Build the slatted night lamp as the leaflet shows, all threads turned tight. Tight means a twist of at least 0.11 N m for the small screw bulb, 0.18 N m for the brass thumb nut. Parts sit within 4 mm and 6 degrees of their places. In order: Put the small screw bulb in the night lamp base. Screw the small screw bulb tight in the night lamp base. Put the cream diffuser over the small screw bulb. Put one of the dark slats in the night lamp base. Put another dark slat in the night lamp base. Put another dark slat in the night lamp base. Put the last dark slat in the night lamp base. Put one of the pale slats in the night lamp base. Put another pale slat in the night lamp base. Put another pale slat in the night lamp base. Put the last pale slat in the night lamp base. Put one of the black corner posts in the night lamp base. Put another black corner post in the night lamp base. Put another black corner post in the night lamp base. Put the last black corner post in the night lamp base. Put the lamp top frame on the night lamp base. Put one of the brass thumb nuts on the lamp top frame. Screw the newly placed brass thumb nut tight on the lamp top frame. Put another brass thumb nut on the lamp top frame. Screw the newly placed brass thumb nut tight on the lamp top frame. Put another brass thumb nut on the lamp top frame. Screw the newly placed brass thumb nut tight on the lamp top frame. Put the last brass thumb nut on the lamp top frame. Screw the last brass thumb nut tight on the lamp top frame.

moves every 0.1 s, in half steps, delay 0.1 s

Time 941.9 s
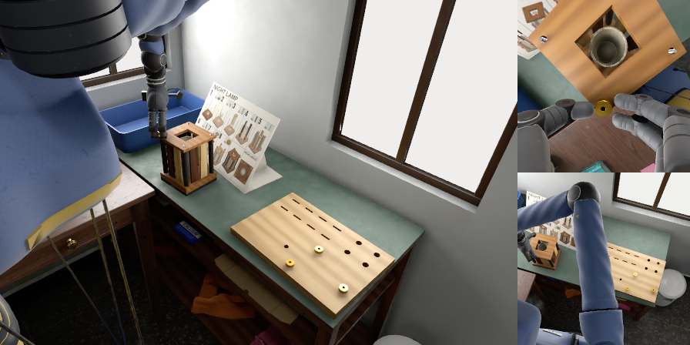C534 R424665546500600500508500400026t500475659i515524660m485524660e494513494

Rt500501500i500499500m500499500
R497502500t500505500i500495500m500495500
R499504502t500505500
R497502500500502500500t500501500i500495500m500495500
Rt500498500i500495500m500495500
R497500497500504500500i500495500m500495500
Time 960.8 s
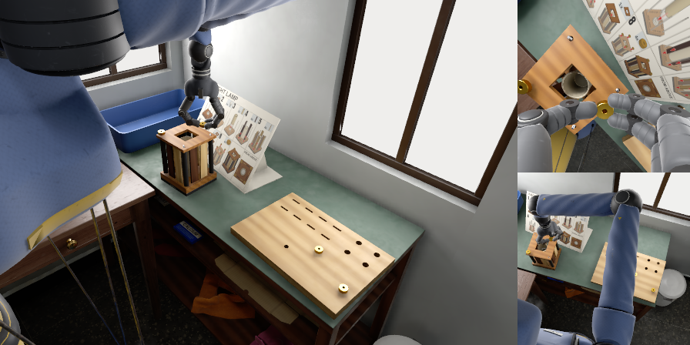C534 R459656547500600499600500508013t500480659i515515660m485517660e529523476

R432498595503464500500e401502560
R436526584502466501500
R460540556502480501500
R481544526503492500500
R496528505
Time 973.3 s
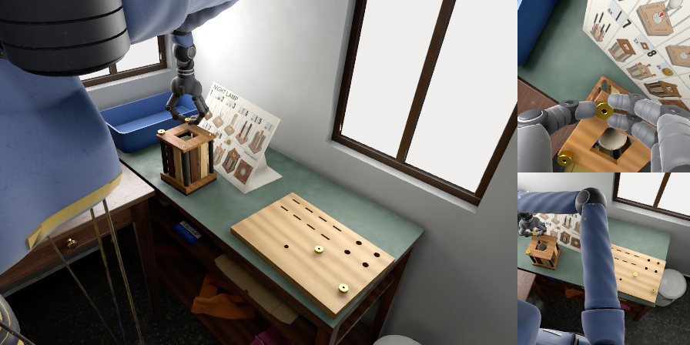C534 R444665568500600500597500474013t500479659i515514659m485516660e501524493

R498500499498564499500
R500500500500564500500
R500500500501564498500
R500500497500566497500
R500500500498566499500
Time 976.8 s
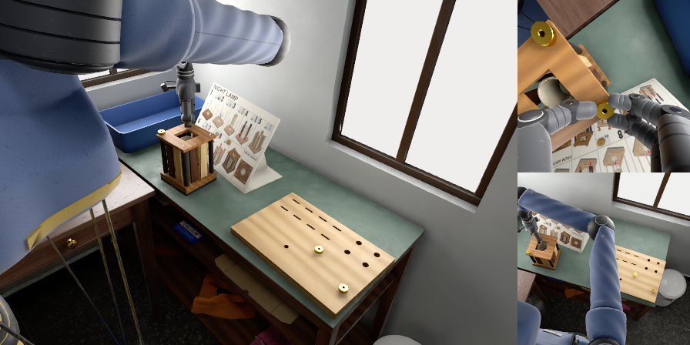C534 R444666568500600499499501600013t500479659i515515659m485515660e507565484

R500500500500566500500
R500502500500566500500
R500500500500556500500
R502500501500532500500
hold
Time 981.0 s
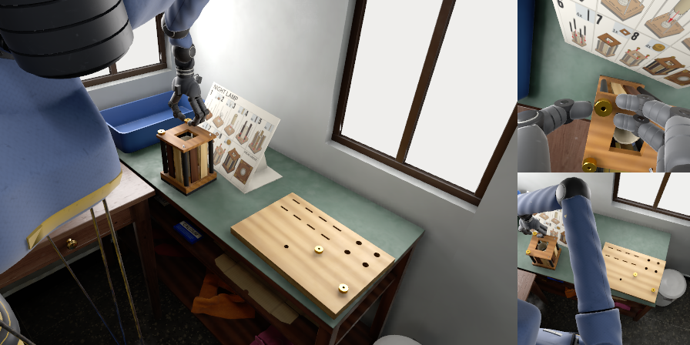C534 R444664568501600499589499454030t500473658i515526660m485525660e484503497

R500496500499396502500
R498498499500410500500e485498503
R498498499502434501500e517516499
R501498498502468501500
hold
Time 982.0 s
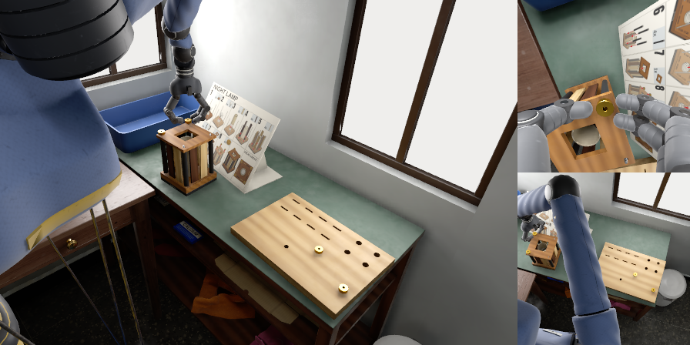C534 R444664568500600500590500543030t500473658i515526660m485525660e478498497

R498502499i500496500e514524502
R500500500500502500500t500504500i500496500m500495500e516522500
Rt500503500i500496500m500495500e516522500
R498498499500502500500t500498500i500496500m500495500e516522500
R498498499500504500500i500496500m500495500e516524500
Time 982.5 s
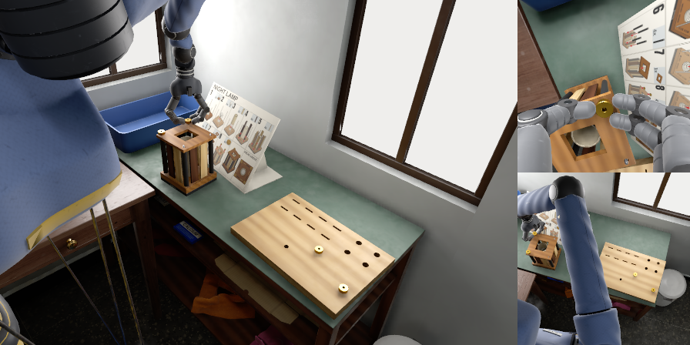C534 R444665568500600499591500542019t500478659i515520660m485519660e481501497

Ri500496500m500501500e516524500
R498498499500504500500i500496500
R497498497500528500500t500501500i500501500m500499500
R496498499500558497500t500504499i500500499m500497499
R498498499500584497500t500505498i500498499m500496499
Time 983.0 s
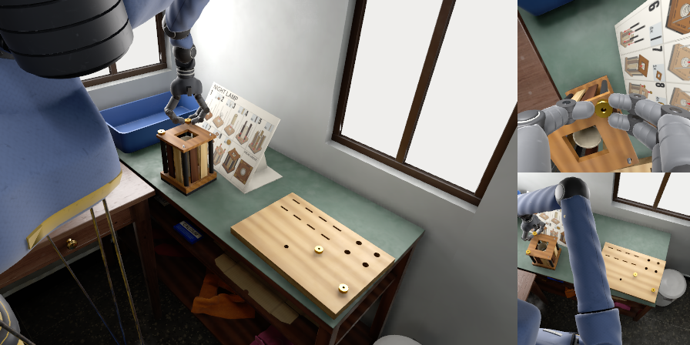C534 R444665568500600499596500526018t500476659i515517660m485517660e487506496

R498498499500600500500t500505498i500497499m500496498e536550494
R498498499500608500500i500497499
R498498499501606498500t500504499m500496499
R498498499500606497500
R498498499498608499500i500497499
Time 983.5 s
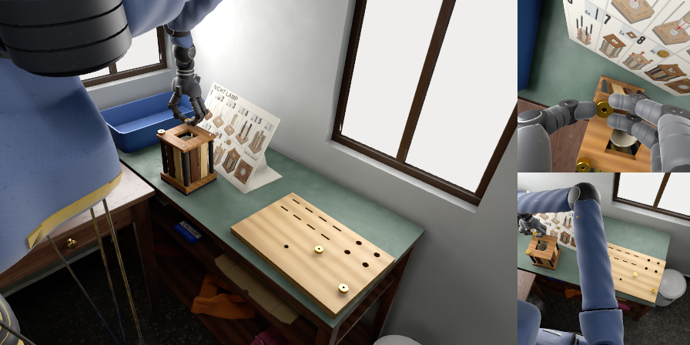C534 R444665568500600500577500437014t500479658i515515659m485515660e498519494

R497498497500606500500
R498498499500606500500e521548494
R498498499498604499500
R497498497500602497500
R497498497500602497500
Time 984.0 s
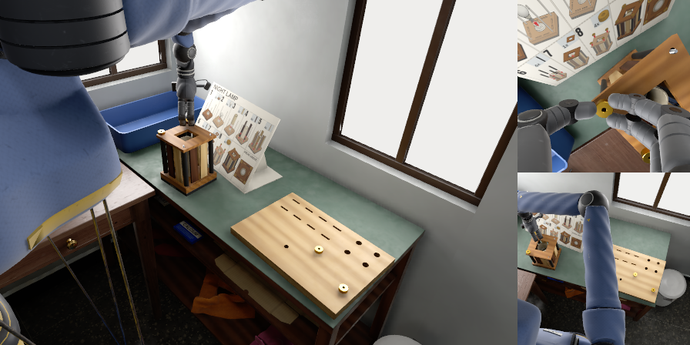C534 R444665568500600499498499400014t500479658i515515660m485515660e503530491

R498498499498602499500
R498498499500602500500
R498498499500600500500e505542494
R497498497498600499500
R496498499498602499500
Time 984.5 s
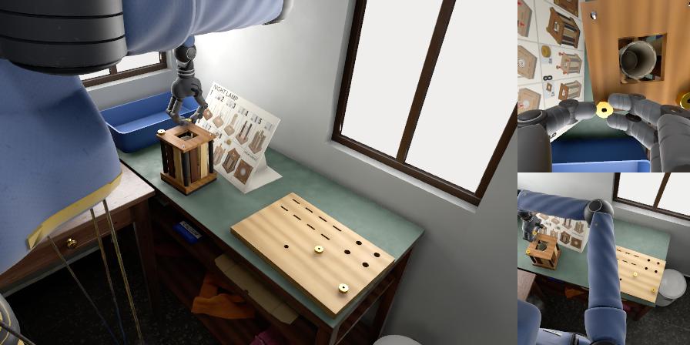C534 R444665568500600500417499445014t500479658i515515660m485515660e507542489

R497498500500600497500
R497498500500600497500
R497498500500600500500e498532496
R497498500500598500500
R497498500500598500500
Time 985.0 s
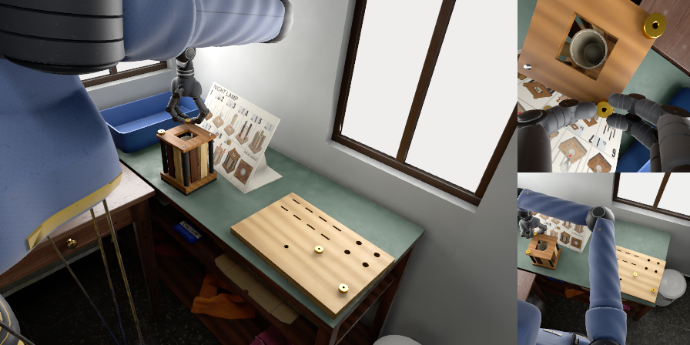C534 R444665568500600499411500546014t500479658i515515660m485515660e508554486

R497498500500596500500
R497498500498596499500
R497498500498594499500
R497498500500594497500e491518498
R497498500500588497500e496482505
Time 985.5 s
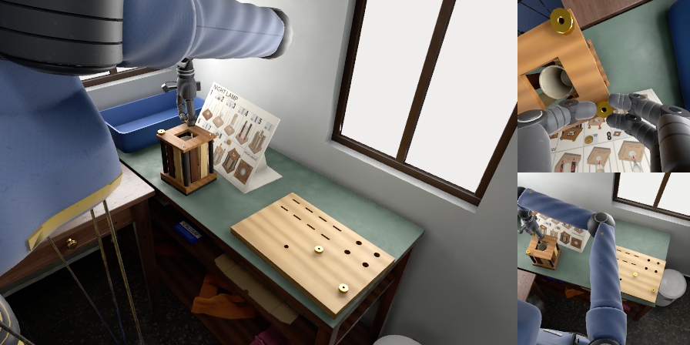C534 R444665568500600499473501596014t500479659i515515660m485515660e508561484

R497498500500580500500e498450514
R497498500500556500500e501450511
R499498502500524500500
hold
hold
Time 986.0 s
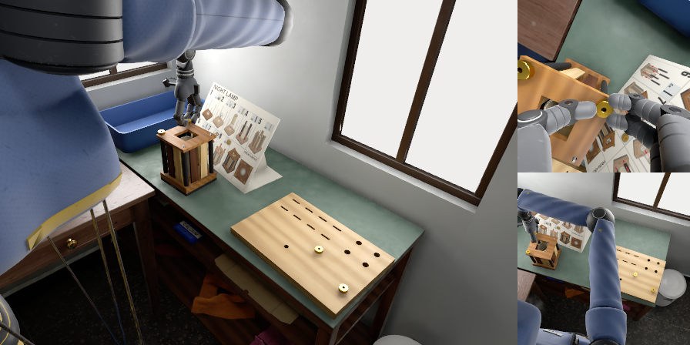C534 R444665568501600499532500595014t500478659i515515660m485514660e508554486

R497496500500496500500t500503498i500499499m500498499e499488502
R498494499500490500500t500501500i500499500m500499500e499478504
R498494499500466500500t500499500i500501500m500501500
R497494500500440500500t500498500i500502500m500503500
R496496499500418500500t500496500i500503500m500504500
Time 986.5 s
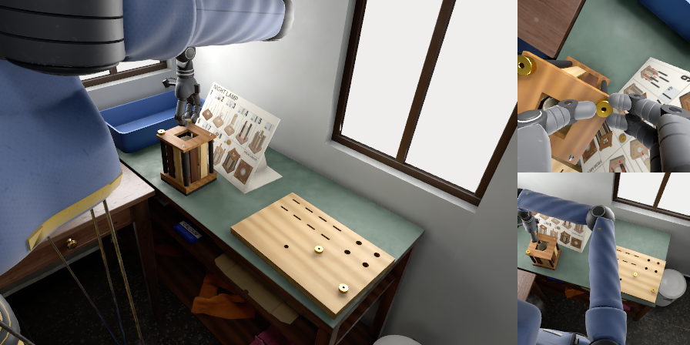C534 R444665568500600499522500598015t500478659i515516660m485515660e508550487

R497496497500406500500t500495500i500505500m500506500e493462508
R498496499500400500500i500506500m500508500
R497496500499400502500t500501500
R496498499499398502500i500503500m500503500
R497498497502398501500e487460512
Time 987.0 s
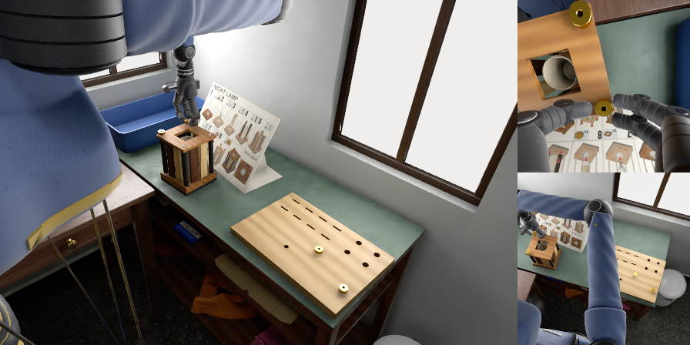C534 R444665568500600499440501580027t500473659i515522660m485523660e506541489

R498498499502396501500m500499500
R498496499500398500500
R497498497500398500500e477458515
R498496499500398500500
R498496499500396500500
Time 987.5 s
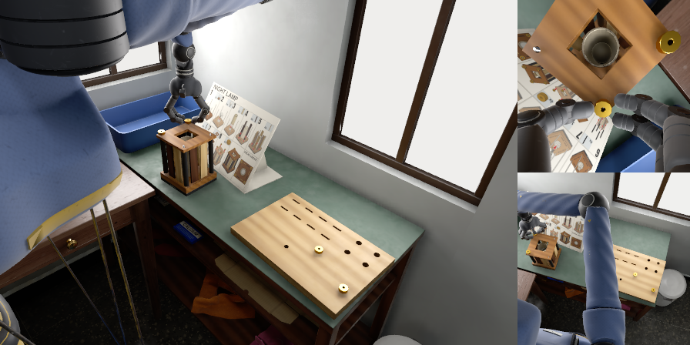C534 R444665568501600499401501485026t500475659i515523660m485523660e501526492

R497498497500394503500e470456511
R498498499500390503500
R498496499502392501500
R497496497500392500500
R498496499500392500500e457454510
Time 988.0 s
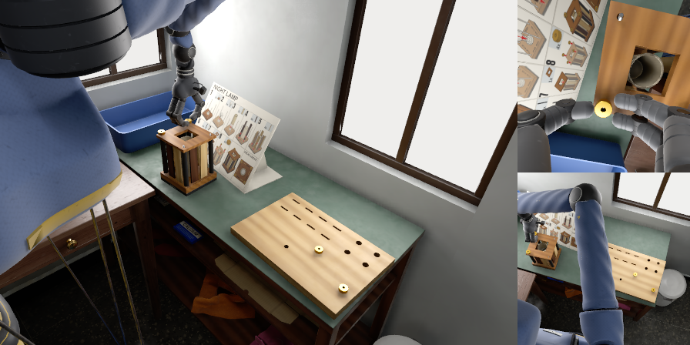C534 R444665568500600499461499408026t500475659i515523660m485523660e493513495

R498498499502390501500
R497498497502392501500
R497498497502392501500e446464511
R498496499500392500500
R498496499499394502500
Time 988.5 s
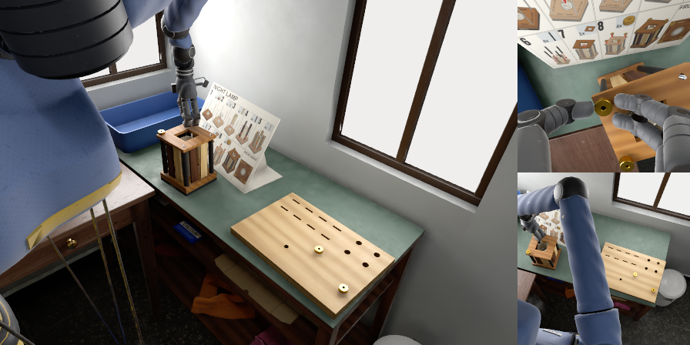C534 R444665568501600499559499419026t500475659i515523660m485523660e479499497

R498498499500400503500e461482506
R498498499502404501500e485496503
R500498497502406501500e502506501
R501496498502408501500e504508501
R501496498500414500500e513514500
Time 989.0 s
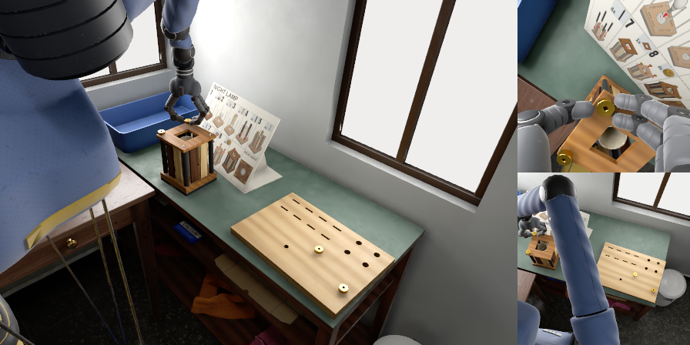C534 R444665568500600499600500492026t500475659i515523660m485523660e474496498

R497498497500424500500e521522500
R498498499500450500500e518520500
hold
R498496499500496500500
hold
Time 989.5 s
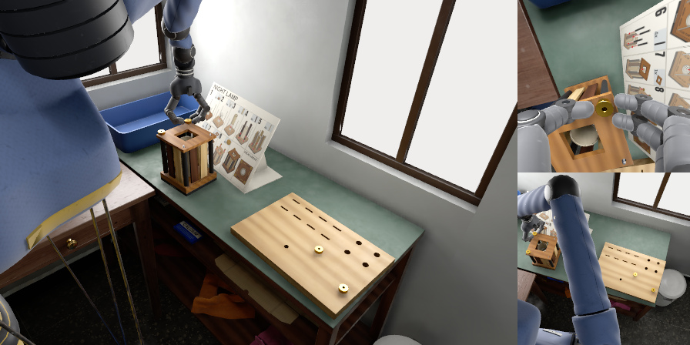C534 R444665568501600499589500546026t500475659i515523660m485523660e477498497

Rt500502500i500498500m500498500
R498500499500502500500t500505500i500495500m500495500
Ri500495500m500495500e513520500
R498500499500502500500t500504500i500495500m500495500
Rt500498500i500495500m500495500e518524500
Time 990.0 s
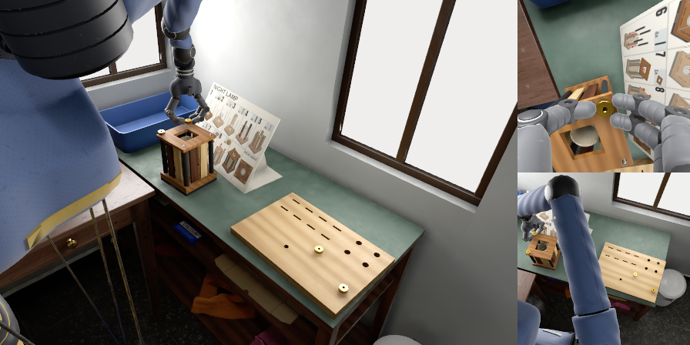C534 R444665568500600499589500546018t500479659i515520660m485519660e478499497

R500498500500502500500i500499500m500495500
R498500499500504500500t500500499m500499499e520522498
R497498497500524500500t500504498i500499499m500500499e528532498
R498498499500552500500t500506498i500498499m500499499
R498498499500578500500t500504499m500498499
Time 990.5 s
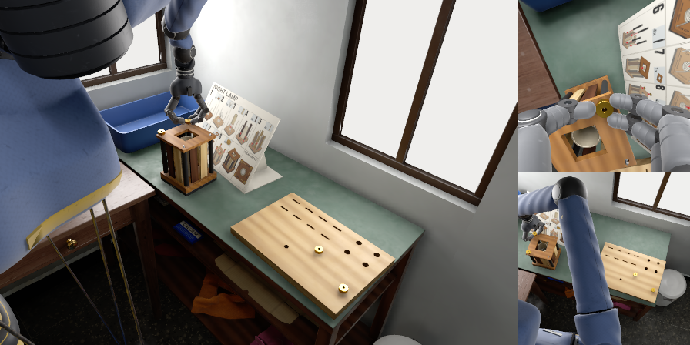C534 R444665568500600499595500533016t500478658i515517660m485517660e486505496

R498498499500596497500
R500498500500606497500t500503498i500497498m500497498
R498498499498608499500
R498498499500610500500t500505498i500496498m500496498e533554492
R498498499501606498500i500497499m500497499
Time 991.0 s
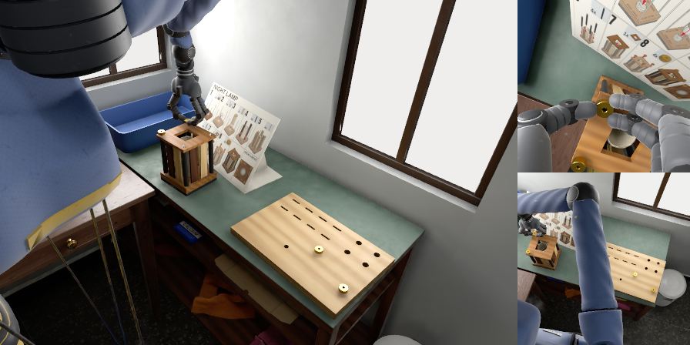C534 R444665568500600499587500451015t500479658i515517660m485516660e495516494

R498498499500608497500
R500498497498606499500
R500498497500602500500
R497498497500602500500e516550493
R497498497498604499500
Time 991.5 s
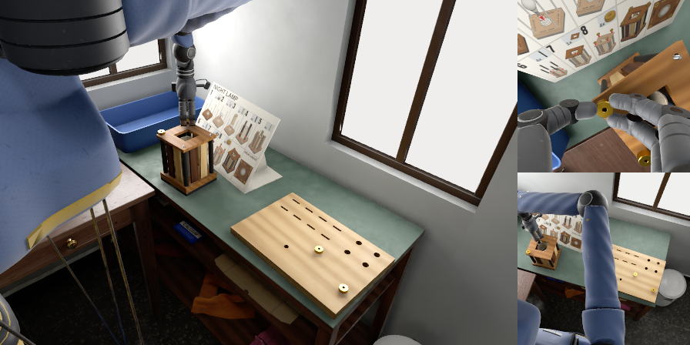C534 R444665568500600500506500400014t500479659i515516660m485516660e503529492

R497498497498604499500
R497498497500602497500
R497498497500604497500e505544491
R497498497500602500500
R496498499500600500500
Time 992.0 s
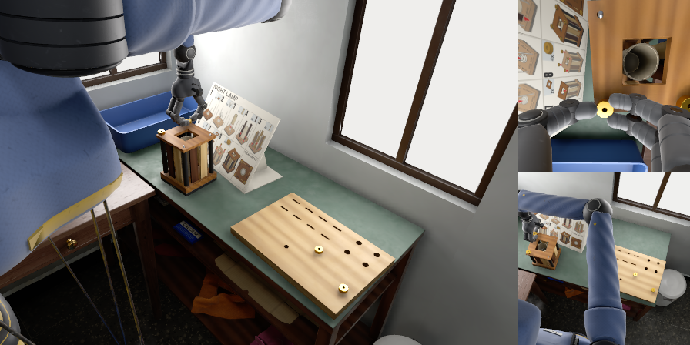C534 R444665568500600499420500440014t500479659i515516660m485516660e507541489

R496498499500598500500
R496498499500598497500e497534495
R496498499500598497500
R494498500500598500500
R494498500500600500500
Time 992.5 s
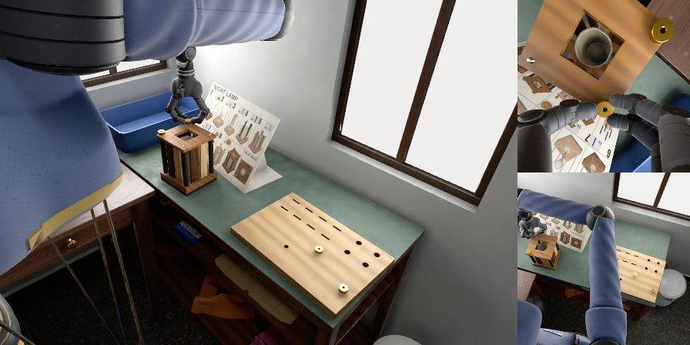C534 R444665568500600499404501529014t500480659i515516660m485516660e508552487

R497498500500600500500e494528498
R496498502498598499500
R496498502498596499500
R496498502501594498500
R497498503501594498500e494510500
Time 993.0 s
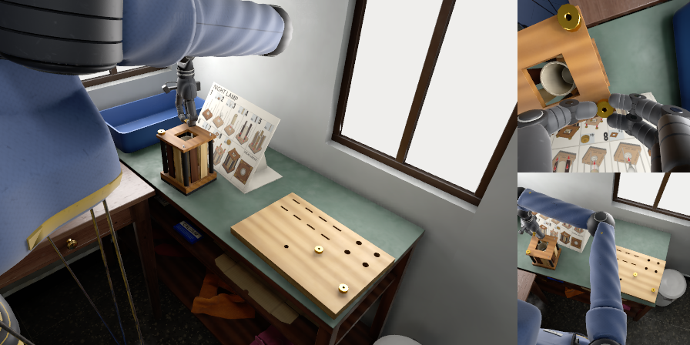C534 R444665568500600499466501594014t500479659i515516660m485516660e508560485

R497498503500584500500e497472510
R497498503498564499500e494458513
R499496502500534500500
R499498502500510500500
hold
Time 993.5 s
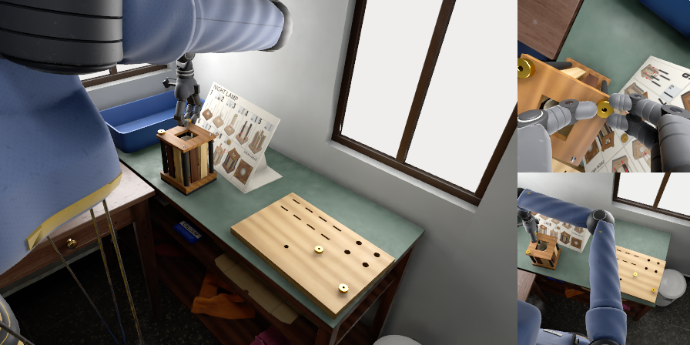C534 R444665568500600499531501595014t500479659i515516660m485515660e508557485

hold
R497494503500496500500t500503499i500498500e496486505
R497492500500490500500t500501500i500499500m500499500e495476509
R497492500500464500500t500499500i500501500m500501500e496472507
R497494500502434501500t500498499i500503499m500503499e498468509
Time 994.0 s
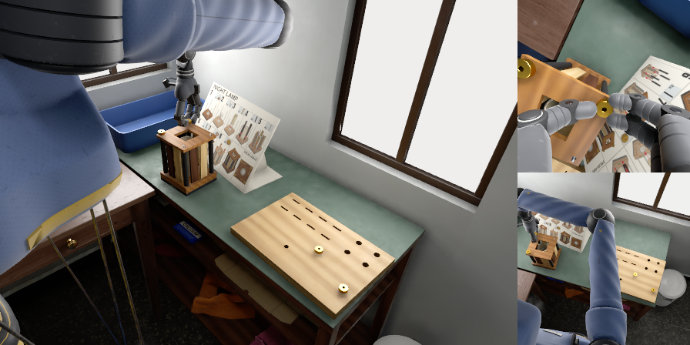C534 R444665568500600499529501596014t500479659i515516660m485515660e508554486

R497494500502412501500t500496499i500504499m500504499
R497494500500402500500t500495500i500506500m500507500
R497498500500398500500
R497498500500398500500t500500501e489464509
R497498497500400500500t500502500
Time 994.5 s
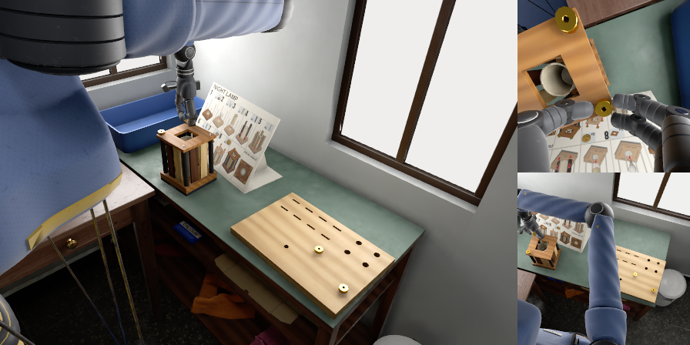C534 R444665568500600499451501587026t500473659i515522660m485522660e507545488

R497496497502400501500i500501500e490462512
R497498497499398502500
R498496499500400500500
R497496500502398501500e482456511
R497498497499396502500
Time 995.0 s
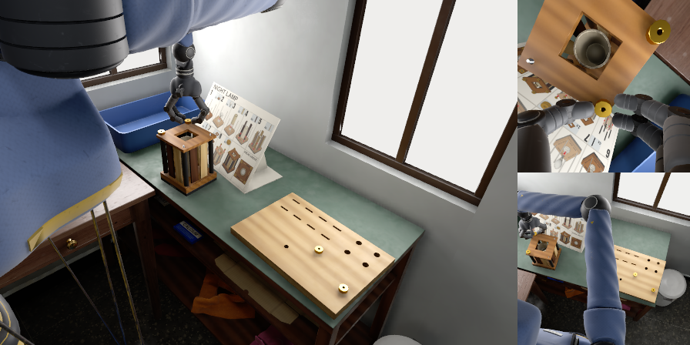C534 R444665568501600499401501511026t500475659i515523660m485523660e505534491

R498496499500396500500
R498498499502394501500e478456510
R497498497502396501500
R497498500500396500500
R498500499500392500500e461458512
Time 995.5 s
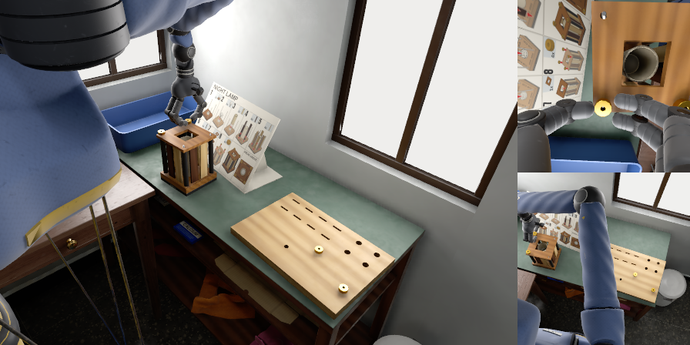C534 R444664568500600500437500422026t500475659i515524660m485523660e499520493

R497496500502394501500
R497496497502392501500
R498494499499390502500e451454511
R500498497499388502500
R497498497502388501500
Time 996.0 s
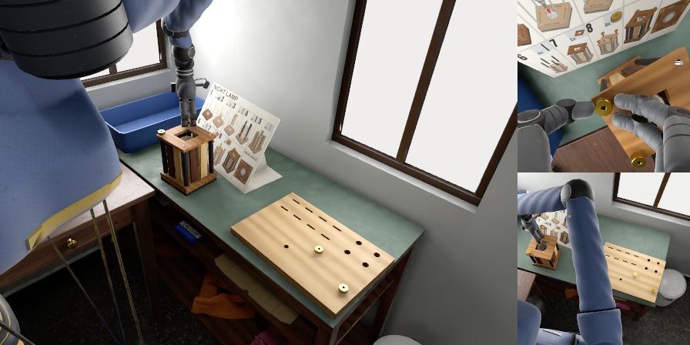C534 R444665568500600499534499406026t500475659i515524660m485523660e487507496

R498498499502388501500e445464508
R498496499502390501500
R498496499502396501500e468482504
R500496497500404500500e490500502
R501498498499412502500e507512501
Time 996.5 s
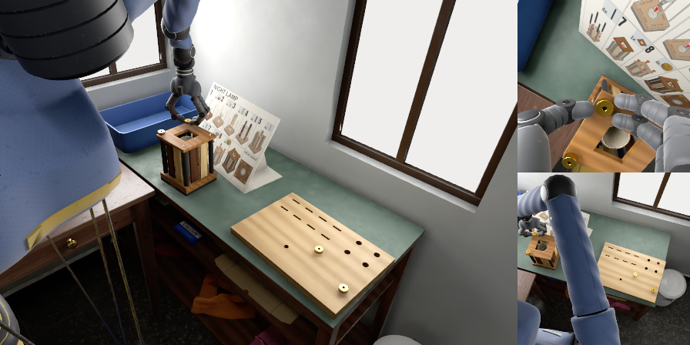C534 R443665568500600500598500483026t500475659i515524660m485523660e474496498

R500498500499416502500e528524498
R500498497502436501500e533528499
R500498497502468501500
hold
hold
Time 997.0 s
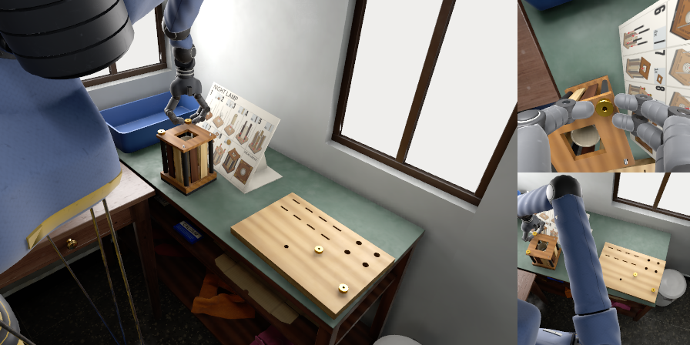C534 R444665568500600499590500544026t500475659i515524660m485523660e479499497

R496500499t500503500i500497500m500497500e506518502
R497502500t500505500i500495500m500495500e511524502
R500502500500502500500i500495500m500495500e516524500
R500498500500504500500t500504500i500495500m500495500e516524500
Rt500498500i500495500m500495500e516524500
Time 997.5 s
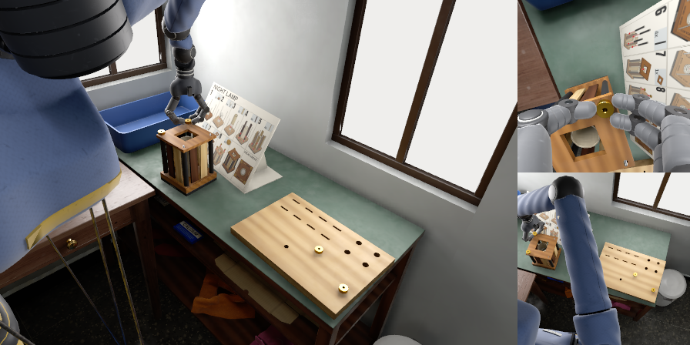C534 R444665568500600499590501544018t500479659i515520660m485519660e481501497

R500498500501508498500i500495500m500500499e518528500
R498498499500532497500t500501498i500500499m500499499
R497498497498560499500t500505498i500500499m500499499
R497498497500584500500t500506498m500497499
R498498499500600500500i500498499
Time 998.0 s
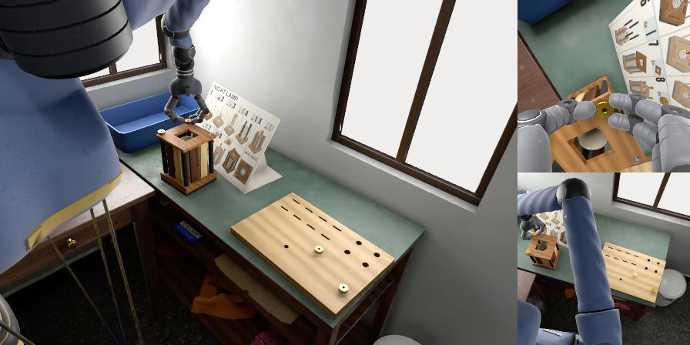C534 R444665568500600499598500520017t500478658i515517660m485518660e487507496

R500498497498606499500
R500498497500608497500t500504498i500497498m500495498
R498498499500610497500
R498498499501608498500i500497499e528552492
R498498496500608500500
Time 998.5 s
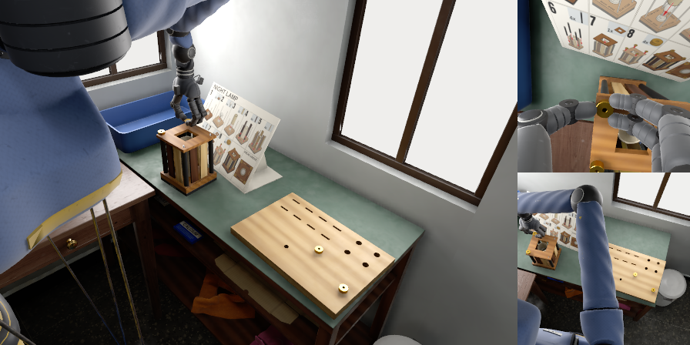C534 R444665569500600499563499422015t500479658i515517660m485517660e500523493

R497498497498604499500
R497498497498602499500
R497498497501602498500
R497498497500604497500e509548492
R496498499498604499500
